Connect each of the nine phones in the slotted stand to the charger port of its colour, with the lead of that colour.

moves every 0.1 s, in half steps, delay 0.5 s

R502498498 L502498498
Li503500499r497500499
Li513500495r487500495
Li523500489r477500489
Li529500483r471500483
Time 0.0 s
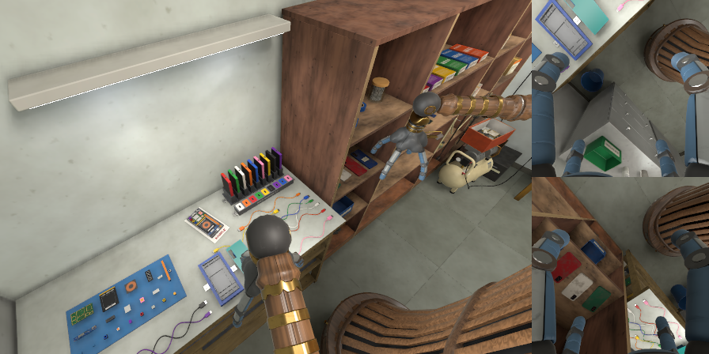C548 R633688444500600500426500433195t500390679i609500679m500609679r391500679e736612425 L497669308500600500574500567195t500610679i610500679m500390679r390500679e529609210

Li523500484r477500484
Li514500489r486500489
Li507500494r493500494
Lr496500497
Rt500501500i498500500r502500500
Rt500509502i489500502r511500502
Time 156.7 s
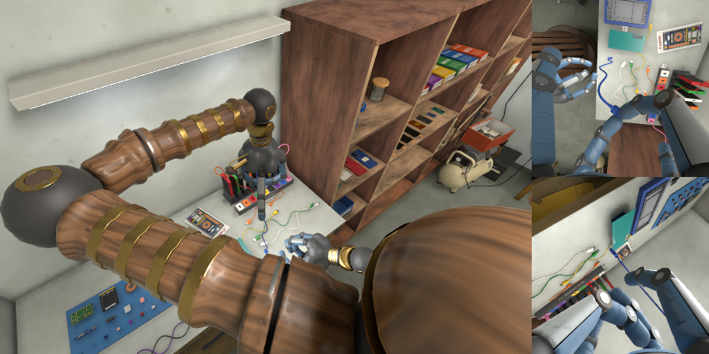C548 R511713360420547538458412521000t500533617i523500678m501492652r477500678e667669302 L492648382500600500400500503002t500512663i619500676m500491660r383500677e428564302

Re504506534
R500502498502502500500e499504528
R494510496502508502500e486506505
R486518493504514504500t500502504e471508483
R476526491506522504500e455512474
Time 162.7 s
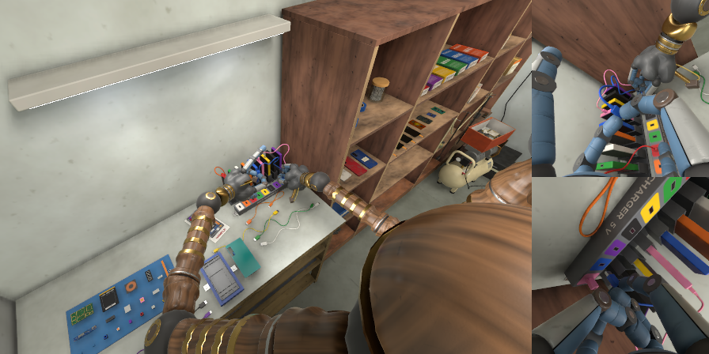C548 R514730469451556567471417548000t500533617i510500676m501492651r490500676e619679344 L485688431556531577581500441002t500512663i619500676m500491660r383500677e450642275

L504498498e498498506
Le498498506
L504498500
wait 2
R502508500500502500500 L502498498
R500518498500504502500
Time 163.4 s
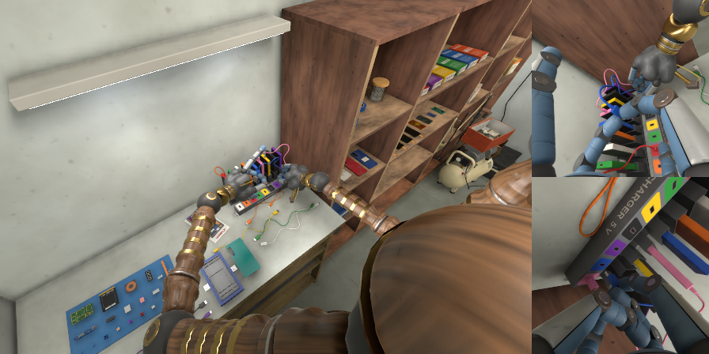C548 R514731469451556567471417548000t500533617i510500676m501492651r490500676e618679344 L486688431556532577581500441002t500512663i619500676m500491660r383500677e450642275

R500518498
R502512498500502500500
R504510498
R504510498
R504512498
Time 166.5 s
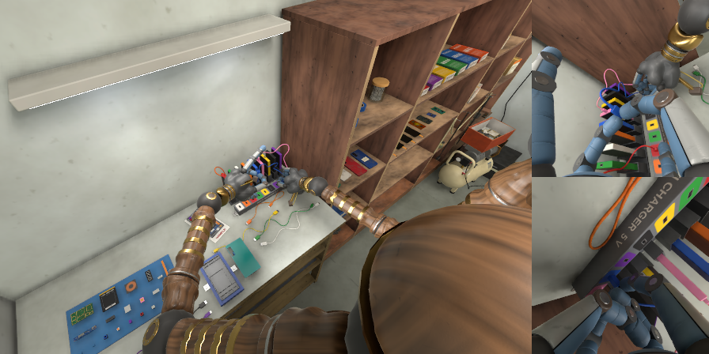C548 R514737468452556568472417548000t500533617i513501676m501492652r487501676e618679345 L485688431556532577581500441002t500512663i619500676m500491660r383500677e450642275

Ri498500500
Rr500500501
Ri499500501r496501501
hold
Rt500502504
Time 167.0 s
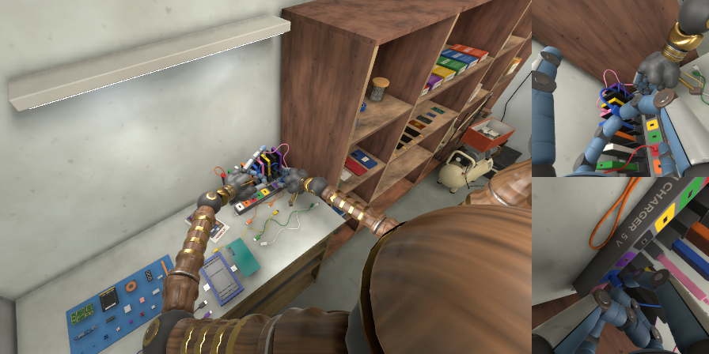C548 R514737468452556568472417548000t500533617i519500678m501492652r482501678e618679345 L486688431556532577581500441002t500512663i619500676m500491660r383500677e450642275

R502498498
R509490488t500502505r499500500
R517480477
R526466465500498502500
R528454459500494504500
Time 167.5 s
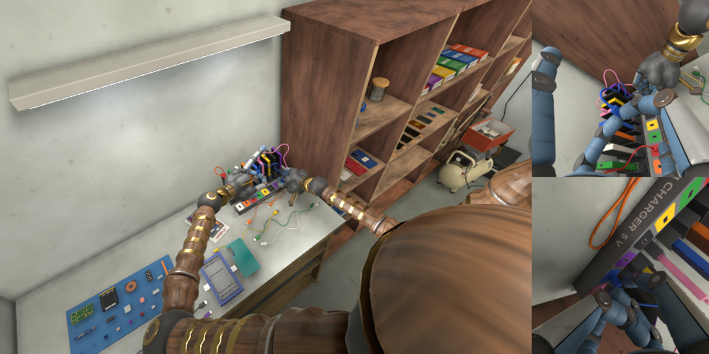C548 R514737468452556568472417548000t500533617i518500679m501492652r484500679e618679345 L486688431556532577581500441002t500512663i619500676m500491660r383500677e450642275

R526440461498488506500 L508498502500504500500
R520428467496480510500 L514500509498508498500
R513420473495474514500 L521502517496514496500
R509416476495470516500t500502504 L527504523494522496500
R509412478495468518500 L535506528492528496500
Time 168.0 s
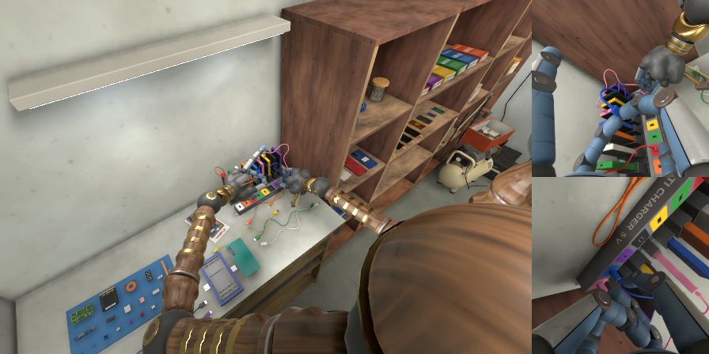C548 R517733464452556567472417549000t500533616i517500679m501492651r483500679e622680340 L485688432556532577581500441002t500512663i619500676m500491660r383500677e450642275

R509410476495468518500t500502505 L541506532490532496500e515470605
R509410474495466518500 L543504534490532496500e523464617
R509410474493466518500 L541502532492532496500e535462622
R509412474493468516500 L537502528494528496500e545466616
R507416476495470516500 L533502524494524496500e549468604
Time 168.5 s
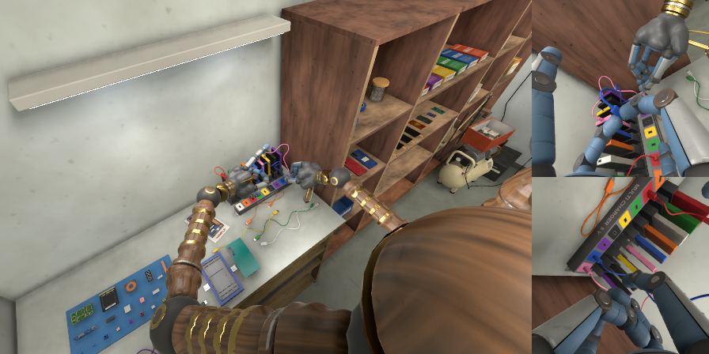C548 R521713454435553555471416546000t500533617i517500679m501492652r483500679e630680333 L490689434565532569574496433002t500512663i619500676m500491660r383500677e451641284

R505428480495474514500 L523502515494518496500e548472584
R506440496499482512500 L516500509496512498500
R498506494498498500500t500502504 L498498498502496502500
hold
Rt500502505
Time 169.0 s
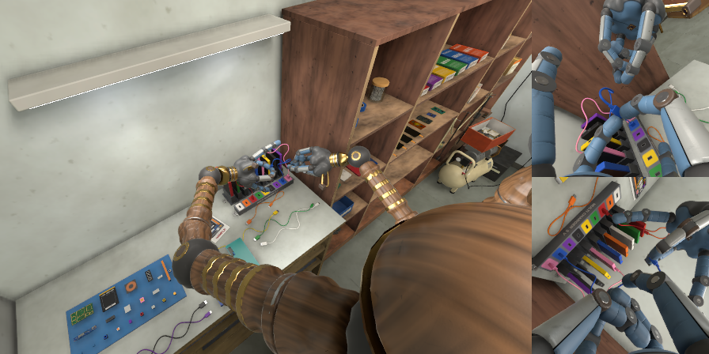C548 R522689446415544530470414542000t500533616i517500679m501492651r483500679e630680335 L500691443583532545551487415002t500512663i619500676m500491660r383500677e458633314

hold
R502500500
R498498500
R486492501500498502500
R472484503500494504500
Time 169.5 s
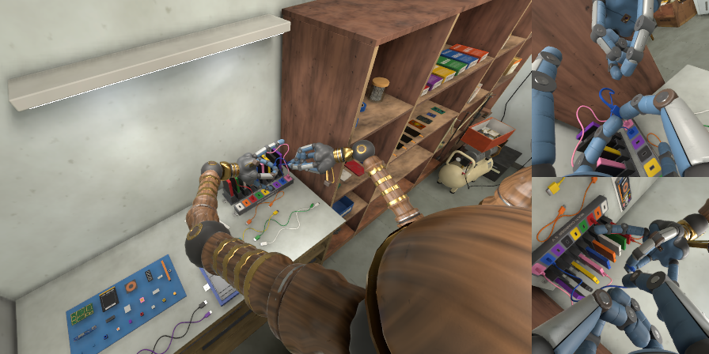C548 R522685443412542522469414542000t500533617i517500679m501492651r483500679e629680336 L503691444586532539545486412002t500512663i619500676m500491660r383500677e462631321

R456480506500494506500
R496504504500500500500t500502504 L496504504 B500500500
hold
Rt500502505
hold
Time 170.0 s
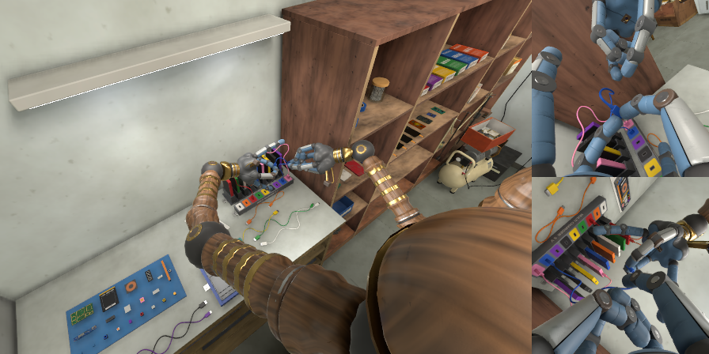C548 R521684442411541521470414542000t500533617i517500679m501492652r483500679e629680337 L504690444586532539545486412002t500512663i619500676m500491660r383500677e462631321

hold
R494494494498502500500 L494500496
R481486481498504502500 L484500489
R468476463500504504500 L475498479
R462470450500506504500 L471494469
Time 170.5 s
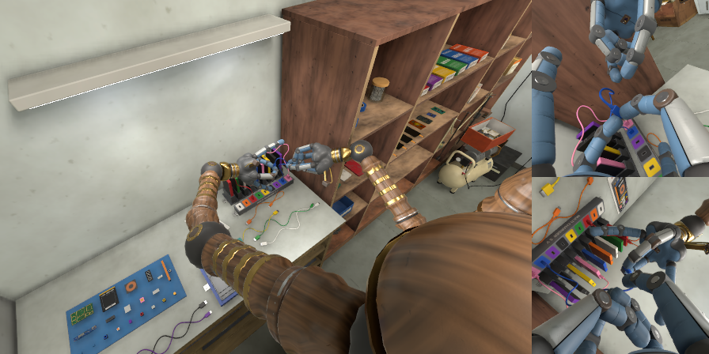C548 R520684442411541520470414541000t500533617i517500679m501492651r483500679e628680338 L503691444586532539545486412002t500512663i619500676m500491660r383500677e462631322

R466472452500506504500t500502504 L468492465
R476478465500504504500 L469494467
R487490483t500502505 L473498477
L481502487
R502500502 L492500494e498492508
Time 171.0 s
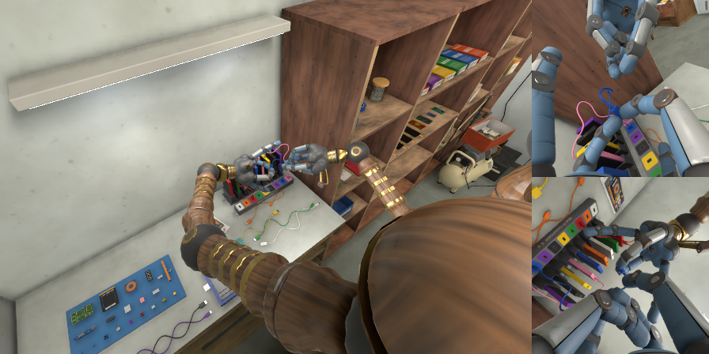C548 R514681438411540522472414543000t500533617i517500679m501492652r483500679e629680336 L498691442586532539545485412002t500512663i619500676m500491660r383500677e460631319

hold
hold
L502498496
hold
Rt500502504
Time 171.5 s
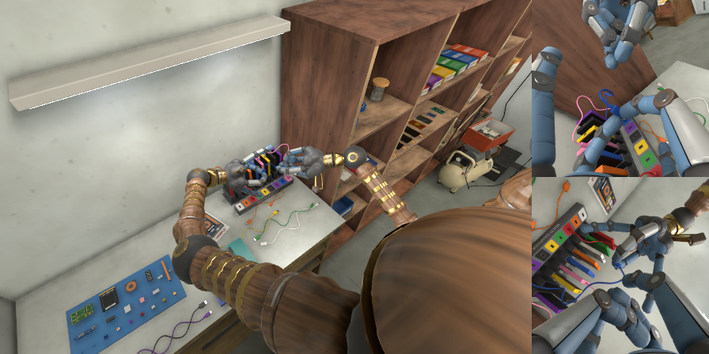C548 R510678431411538524475414544000t500533616i517500679m501492652r483500679e631680333 L491691435586532539545486412002t500512663i619500676m500491660r383500677e457632313

hold
R498502502t500502505
R488506505500494500500
R476510509500488502500
R463512514500486502500
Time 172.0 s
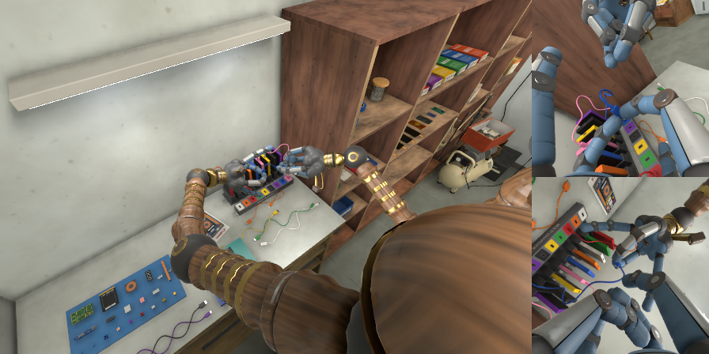C548 R510678431411538524475414544000t500533617i517500679m501492652r483500679e631680333 L491691435586532539545486412002t500512663i619500676m500491660r383500677e456631313

R459516514500488500500
R461516510
R466512506500496500500
R470510503t500502504 L504496496
R474510501
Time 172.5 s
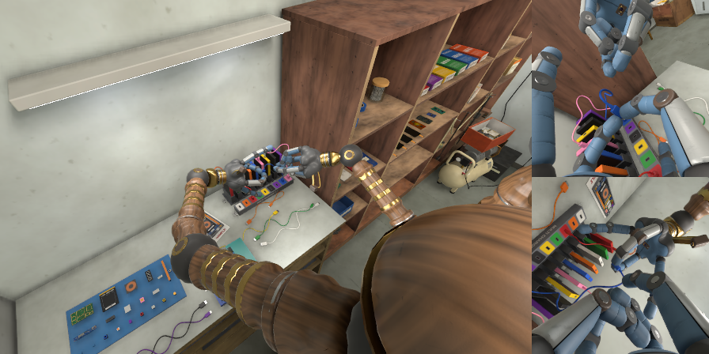C548 R506680433409538519473414543000t500533616i517500679m501492651r483500679e628680336 L491691435586532539545486412002t500512663i619500676m500491660r383500677e456631313

R480510501t500502505
R486504501
R494500500
hold
hold
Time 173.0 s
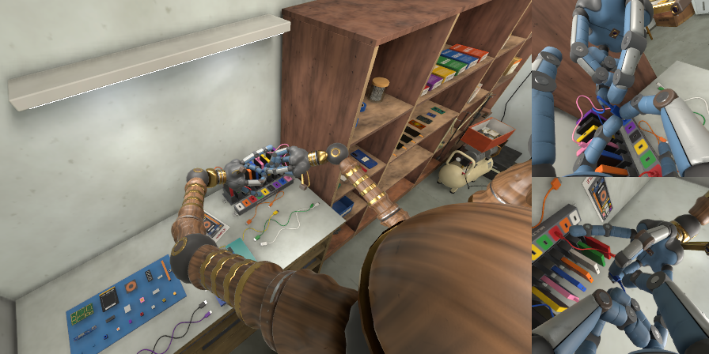C548 R496683436408538514471414542000t500533617i517500679m501492652r483500679e621679343 L491691435586532539545486412002t500512663i619500676m500491660r383500677e456631313

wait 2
Rt500502504i481500490r519500491
hold
Rt500502505i483500491r517500491
Ri481499488r520499487
Rr520499486
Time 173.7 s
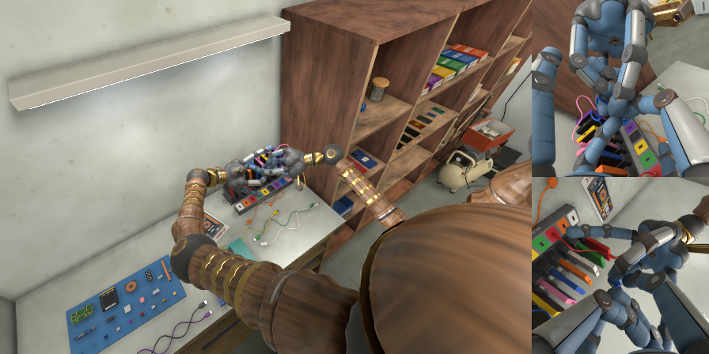C548 R492685436408538514471414542000t500533617i517500679m501492652r483500679e619679345 L491691435586532539545486412002t500512663i619500676m500491660r383500677e456631313

hold
hold
Ri481500488
hold
hold
